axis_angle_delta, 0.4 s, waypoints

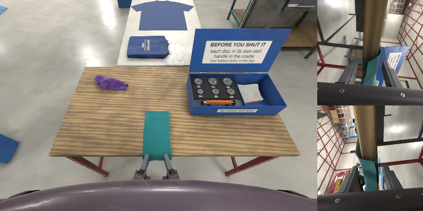R 308 -38 -12, 96 28 -5, -6 0 -100, 48. L 308 58 -12, 96 -28 -5, 5 0 100, 48. Base. Head 0 56. Camera 122 0 750, 56 0 -83, 0 -100 0

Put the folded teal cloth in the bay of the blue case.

right position: -0.5 0.1 2.9
left position: -0.5 0.0 3.0
base: 0.0 0.0 0.0
